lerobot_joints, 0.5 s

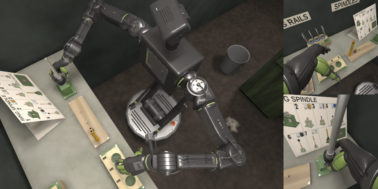R joints 51 75 -60 113 43 -53 96, 521 -348 932, 30 38 -87, 79 -61 1, 51, tips 15 14 124, 23 80 126, 7 80 125, -10 41 65, -22 39 58. L joints 86 77 -68 111 101 -63 32, 457 266 1091, -8 -43 -90, -98 18 0, 96, tips 15 12 123, 21 -106 124, 4 -106 125, -13 -107 122, -28 -104 102. Torso joints 415. Base. Camera 513 366 2005, -28 -30 -91, -80 60 5
{"right_j1.pos": 51.1, "right_j2.pos": 75.4, "right_j3.pos": -60.3, "right_j4.pos": 112.9, "right_j5.pos": 42.8, "right_j6.pos": -53.3, "right_j7.pos": 96.0, "right_grip.pos": 53, "right_thumb_x.pos": 14.8, "right_thumb_y.pos": 13.7, "right_thumb_z.pos": 124.2, "right_index_x.pos": 23.4, "right_index_y.pos": 79.6, "right_index_z.pos": 125.8, "right_middle_x.pos": 6.6, "right_middle_y.pos": 79.5, "right_middle_z.pos": 125.5, "right_ring_x.pos": -10.3, "right_ring_y.pos": 40.7, "right_ring_z.pos": 65.4, "right_little_x.pos": -21.9, "right_little_y.pos": 39.5, "right_little_z.pos": 58.5, "left_j1.pos": 85.8, "left_j2.pos": 77.1, "left_j3.pos": -68.4, "left_j4.pos": 110.8, "left_j5.pos": 100.6, "left_j6.pos": -62.8, "left_j7.pos": 32.0, "left_grip.pos": 100, "left_thumb_x.pos": 15.1, "left_thumb_y.pos": 12.0, "left_thumb_z.pos": 123.1, "left_index_x.pos": 21.1, "left_index_y.pos": -105.7, "left_index_z.pos": 124.2, "left_middle_x.pos": 4.0, "left_middle_y.pos": -106.2, "left_middle_z.pos": 125.3, "left_ring_x.pos": -12.5, "left_ring_y.pos": -106.9, "left_ring_z.pos": 121.5, "left_little_x.pos": -28.1, "left_little_y.pos": -104.4, "left_little_z.pos": 102.2, "t1.pos": 414.6, "forward.pos": 0.0, "left.pos": 0.0, "turn_left.pos": 0.0}

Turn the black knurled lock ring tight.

{"right_j1.pos": 57.7, "right_j2.pos": 76.0, "right_j3.pos": -65.5, "right_j4.pos": 95.4, "right_j5.pos": 93.7, "right_j6.pos": -38.2, "right_j7.pos": 26.4, "right_grip.pos": 53, "right_thumb_x.pos": 14.6, "right_thumb_y.pos": 14.0, "right_thumb_z.pos": 124.3, "right_index_x.pos": 23.4, "right_index_y.pos": 79.4, "right_index_z.pos": 125.8, "right_middle_x.pos": 6.6, "right_middle_y.pos": 79.4, "right_middle_z.pos": 125.5, "right_ring_x.pos": -10.4, "right_ring_y.pos": 40.2, "right_ring_z.pos": 65.9, "right_little_x.pos": -20.9, "right_little_y.pos": 39.5, "right_little_z.pos": 59.5, "left_j1.pos": 85.8, "left_j2.pos": 77.1, "left_j3.pos": -68.4, "left_j4.pos": 110.8, "left_j5.pos": 100.5, "left_j6.pos": -62.9, "left_j7.pos": 32.0, "left_grip.pos": 100, "left_thumb_x.pos": 15.1, "left_thumb_y.pos": 12.0, "left_thumb_z.pos": 123.1, "left_index_x.pos": 21.1, "left_index_y.pos": -105.7, "left_index_z.pos": 124.2, "left_middle_x.pos": 4.0, "left_middle_y.pos": -106.2, "left_middle_z.pos": 125.3, "left_ring_x.pos": -12.5, "left_ring_y.pos": -106.9, "left_ring_z.pos": 121.5, "left_little_x.pos": -28.1, "left_little_y.pos": -104.4, "left_little_z.pos": 102.2, "t1.pos": 414.6, "forward.pos": 0.0, "left.pos": 0.0, "turn_left.pos": 0.0}
